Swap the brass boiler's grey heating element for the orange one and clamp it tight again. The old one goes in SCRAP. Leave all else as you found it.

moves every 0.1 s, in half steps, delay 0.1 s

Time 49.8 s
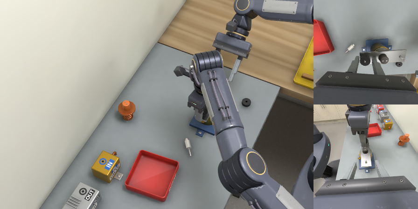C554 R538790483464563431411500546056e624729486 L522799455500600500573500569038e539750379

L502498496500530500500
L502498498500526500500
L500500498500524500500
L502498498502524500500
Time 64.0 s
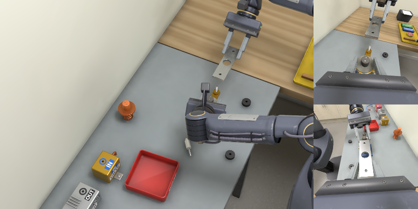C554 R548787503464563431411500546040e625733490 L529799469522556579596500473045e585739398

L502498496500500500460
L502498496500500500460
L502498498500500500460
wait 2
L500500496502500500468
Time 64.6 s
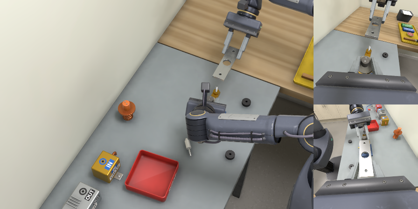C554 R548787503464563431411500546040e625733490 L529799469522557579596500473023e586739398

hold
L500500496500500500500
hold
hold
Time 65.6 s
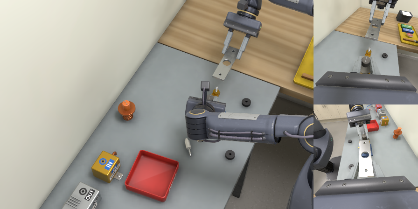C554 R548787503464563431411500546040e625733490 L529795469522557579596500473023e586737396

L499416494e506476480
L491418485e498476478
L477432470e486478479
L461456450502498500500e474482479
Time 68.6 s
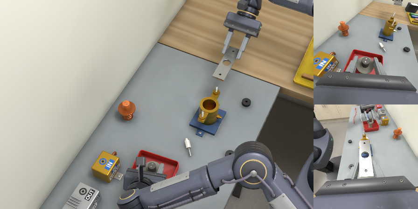C554 R548787503464563431411500546040e625733490 L483805416517556581598500479046e544744380

L481446546502488500500
L466472577502482500500
L458494598504476500500
L453508608504472500500e503536534
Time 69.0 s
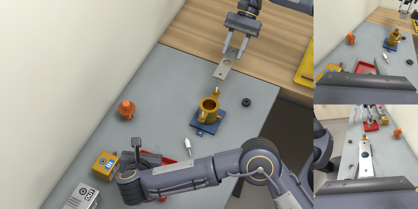C554 R548787503464563431411500547040e625733490 L478796428510555583599500489050e548741381

L453508608506472501500e500542536
L453508608506472501500e499548534
L456508602506474501500e495550530
L464506579504478500500
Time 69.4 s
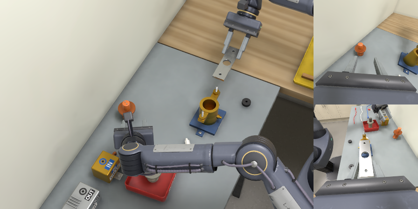C554 R548787503464563431411500546040e625733490 L468798451494553585600500507050e548749387

L475504554502484502500
L487502525502490502500
L495500506
hold
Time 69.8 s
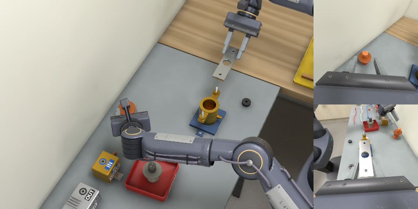C554 R548787503464563431411500546040e625733490 L464799461485552584599500517050e547755391

hold
hold
L499506506
L498514516
L495526530
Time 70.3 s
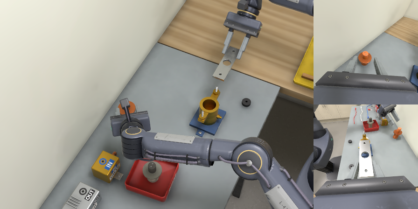C554 R548787503464563431411500546040e625733490 L464800462485552584599500517050e547756391

L492532539
L494534542
L495526534
L497516526
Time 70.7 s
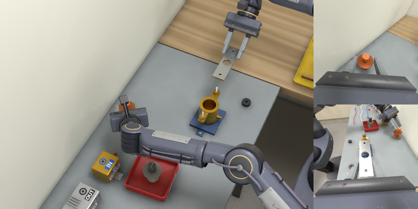C554 R548787503464563431411500546040e625733490 L462808471486552584599500517050e542766391

L498510516
L501502506
hold
hold
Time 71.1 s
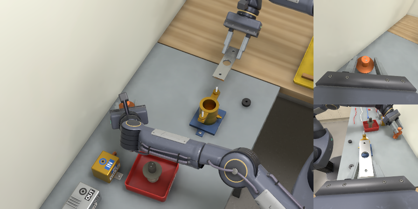C554 R548787503464563431411500546040e625733490 L461809473485552584599500517050e541768391

L500498496500500500460
L502498498500500500460
L502498498500500500460
L502498498500500500460
L502498496500500500467
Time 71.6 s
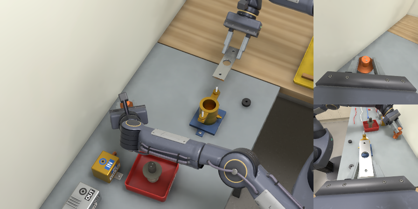C554 R548787503464563431411500546040e625733490 L461809474485552584599500517026e541769391

hold
hold
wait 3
L500480496
L500458496
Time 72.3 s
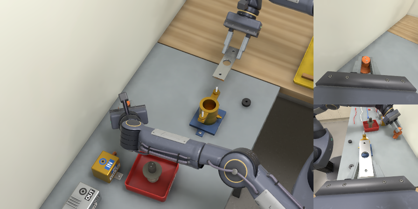C554 R548787503464563431411500546040e625733490 L461809474485552584599500517023e541768391

L502424498
L508406497e499476492
L520404496502504500500
L541418496502508500500
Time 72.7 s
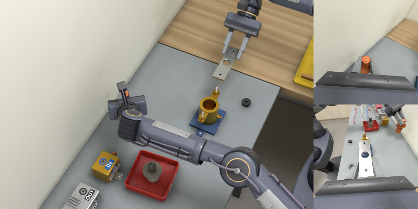C554 R548787503464563431411500546040e625733490 L463792473486552584599500516023e542762389

L565446494502512500500
L589468493500516500500
L609486491500520500500e580442524
L615496491500522500500e580452522
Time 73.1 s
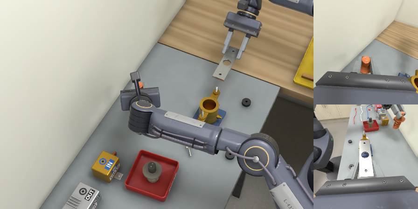C554 R548787503464563431411500546040e625733490 L479784472495551586600500505023e555749393

L618500489500522500500e577456516
L620500490500524500500e574458507
L622500490500524500500e570460503
L622500490500524500500e568464499
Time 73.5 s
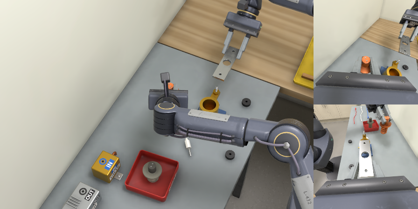C554 R548787503464563431411500546040e625733490 L500784471507551586600500492023e567742395

L620502490498522500500e567468497
L613502491498522500500e561474496
L587500493500518500500e547482497
L559500494500512500500
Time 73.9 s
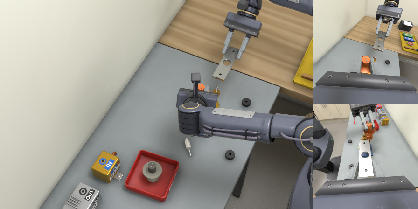C554 R548787503464563431411500546040e625733490 L525785469521552583597500476023e584734394

L531500495500506500500
hold
hold
hold
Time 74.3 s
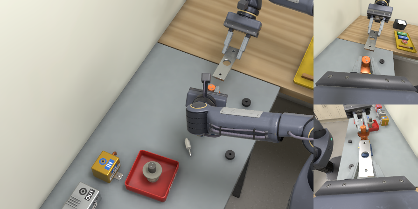C554 R548787503464563431411500546040e625733490 L529785469523552582596500473023e586733393

L500508496
L500522496
L500538496
L500548498e492522515
L500548498e492524517
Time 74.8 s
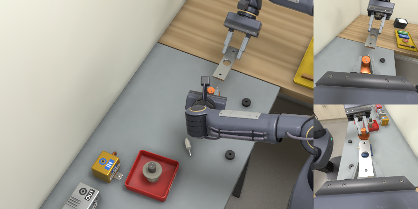C554 R548787503464563431411500546040e625733490 L529790469523552582596500473023e585734394

L500538496e493520513
L500526496
L502518496
hold
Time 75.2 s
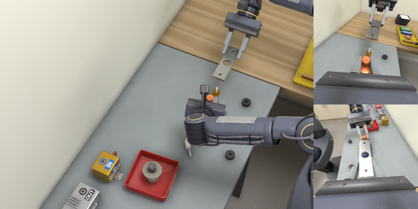C554 R548787503464563431411500546040e625733490 L529798469523552582596500473023e584738397

L502502498
hold
hold
L502502498500500500517
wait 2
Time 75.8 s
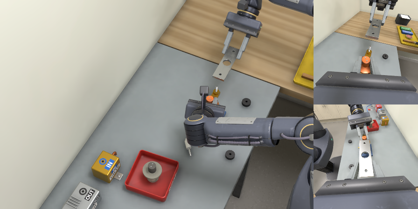C554 R548787503464563431411500546040e625733490 L529799469523552582596500473023e584738397

hold
hold
hold
L501494492
L497486486
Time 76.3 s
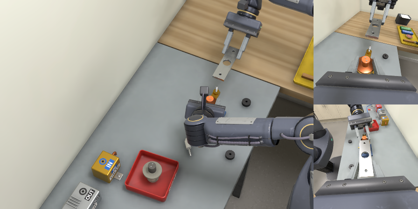C554 R548787503464563431411500546040e625733490 L529799469523552582596500473040e584738397

L495474471
L492460457500500502500
L495458447494498503510e516472479
L505466448485494505500e534474485
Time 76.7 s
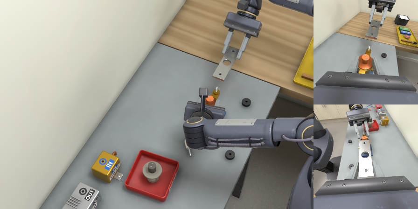C554 R548787503464563431411500546040e625733490 L527794463523552582596500473040e585733393

L517480451477492506500e549478489
L525492452469490507500e559484490
R497496492 L529498453465488507500e567492493
R492496479 L531498453465486507500e567498495
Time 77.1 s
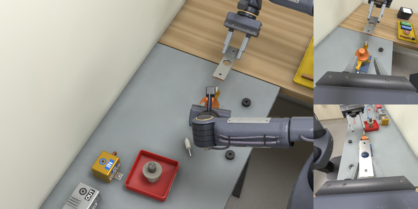C554 R548787503464563431411500546040e625733490 L531790453515567573598500480050e597729390

R480498456 L531498453465488505500e562502498
R468500433 L531500453465488505500e558508502
R460500418e497484486 L526508456465488505500
R457502409e495486487 L522518460463486504500
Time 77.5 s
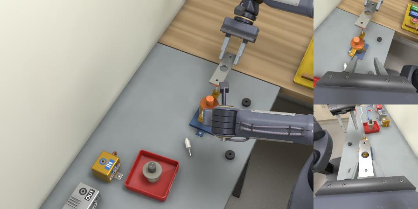C554 R542788493464563431411500547040e624730487 L537791444506583555599500489050e609730390

R460504414 L517528468464486502500
R462506418 L515536471464486500500
R472510439 L513542475464488500500
R485516468 L511544475464488500500
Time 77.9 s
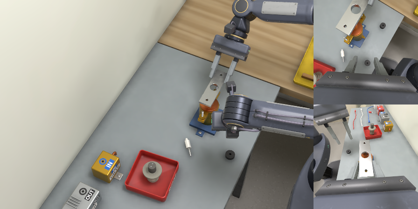C554 R534789476464563431411500546040e622727484 L540797437501595532600500499050e614737395

R497516490 L513544475464488498500
L512542477466488499500e505546531
L510536479472490499500e501542526
L508526485480492498500
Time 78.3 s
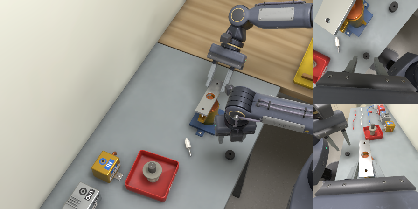C554 R533792473464563431411500546040e622728485 L542806433499600507600500507050e616745400

L505514488488496499500
L503504494494498499500
hold
hold
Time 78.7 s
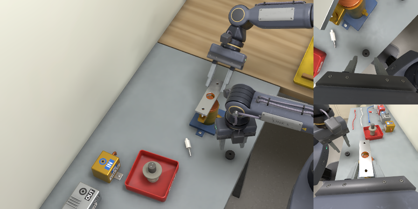C554 R533792473464563431411500546040e622728485 L543809431500600499599500510050e615747402

R500504500 L502522498
R500510500 L502544498
R500514500 L502560498
R502516498 L502560498e503528514
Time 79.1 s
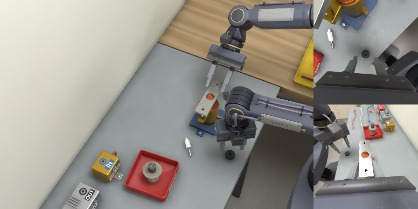C554 R532794474464563431411500546040e621729486 L543815431500600499599500510050e616750403

R502520496 L502548496e503526512
R502524496 L502530498e501518508
R502522498 L502512498e500508504
R502516498
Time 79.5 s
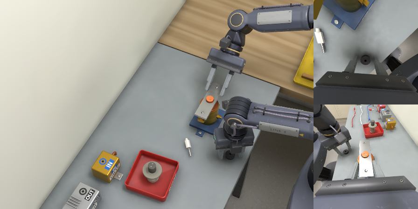C554 R532799474464563431411500547040e621731488 L543824431500600499599500510050e616754405

R502508498
hold
hold
R500500498500500500516 L500498498502500500460
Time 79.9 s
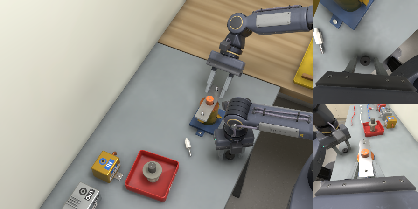C554 R533801474464563431411500547040e621731488 L543824431500600500599500510050e616754405

L500498498502500500460
L500498498500500500460
L500498498500500500460
L502498498500500500467
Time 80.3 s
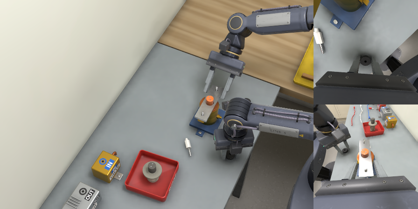C554 R532801474464563431411500546056e620731488 L543824431500600500599500510027e616754405

hold
hold
hold
R507486507 L500482498
R514474519 L500460498
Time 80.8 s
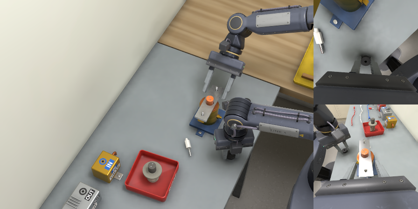C554 R533800474464563431411500546056e621731488 L543823431500600500599500510027e616753405

R524456541 L500428496
R533446555 L502404496e496464481
R545446571 L500390500e490464483
R553456576 L495398506500498500500
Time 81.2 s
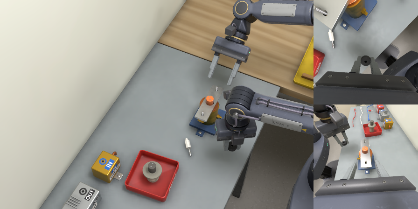C554 R539791485464563431412500547056e624729486 L543805431500600500599500510027e616746401

R560462586 L482412516500494500500
R560468582e516518518 L469434529500492500500
R550476565 L453460548500488500500
R536482546 L441478565500484500500
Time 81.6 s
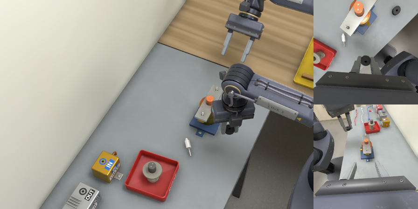C554 R551784502463563431412500547056e628731489 L537791438500600500599500516027e605742401

R518490520 L430494576500482500500
L430502576502482500500
L448510555502486500500
R502498496 L470516535502492500500
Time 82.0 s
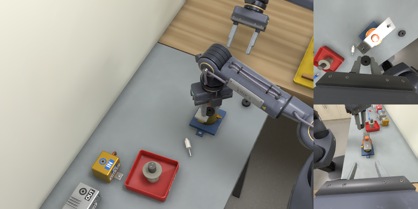C554 R553783505464563431412500547056e628732489 L525791451500600499596500527027e588747404

L490512515
L498504504
L500500498502500500500
hold
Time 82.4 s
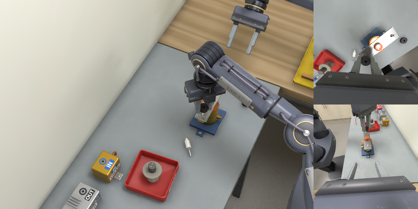C554 R553783505464563431411500547056e628732489 L522793455500600499596500529027e580750404

hold
R500498498 L502502498
L500506500500496500500
L500510500500484500500e499514506
L500508498500470500500e501514506
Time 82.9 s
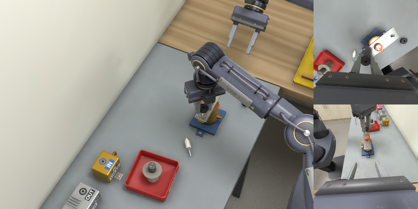C554 R553783505464563431411500546056e628732489 L522794455500600500595500531027e580751405

L502506496500460500500e504510504
L502504496500458500500
L502506498500458500500
L502502498500462500500
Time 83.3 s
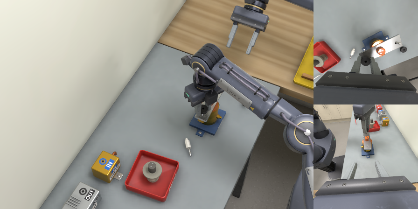C554 R553783505464563431411500546056e628732489 L522795455500600500585500553027e580752405

L502500498502476500500
hold
hold
L502506498
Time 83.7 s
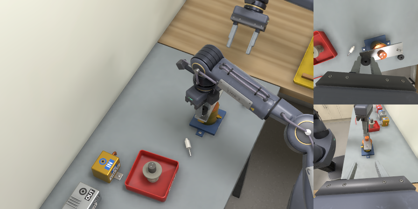C554 R553783505464563431411500546056e628732489 L522796455500600500574500567027e581752405

L502512498
L502516498
L502512498500508500500
L502508498500546500500
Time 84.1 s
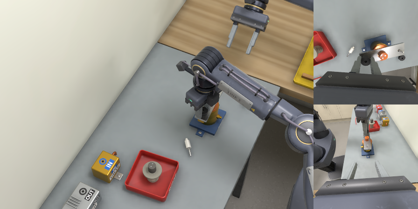C554 R553783505464563431411500546056e628732489 L522798455500600500574500567027e582753406

L502504500500590500500e498502500
L502504500500614500500
L502502498500618500500
L502502498500620500500e496496498
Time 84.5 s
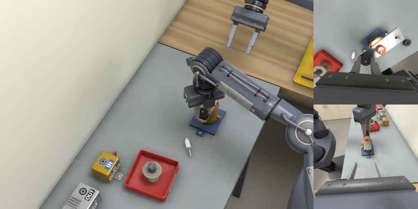C554 R553783505464563431411500546056e628732489 L522798455500600500599500512027e582752405

L502502498500620500500
L502502500500618500500
L502502500500618500500e496496498
L502502500500620500500
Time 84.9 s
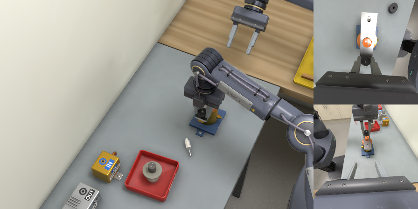C554 R553783505464563431411500546056e628732489 L522799455500600500575500434027e581750404

L502502500500618500500
L502502500500620500500
L502502500500620500500e494496495
L502502500500620500500
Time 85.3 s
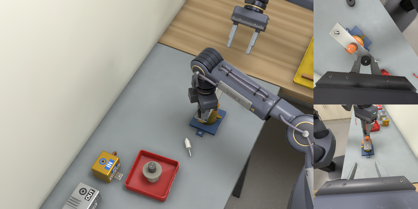C554 R553783505464563431411500546056e628732489 L522799455500600500512500401027e581748403

L502502500500620500500
L502502500500622500500e494496495
L502502500500618500500
L502502500500620500500
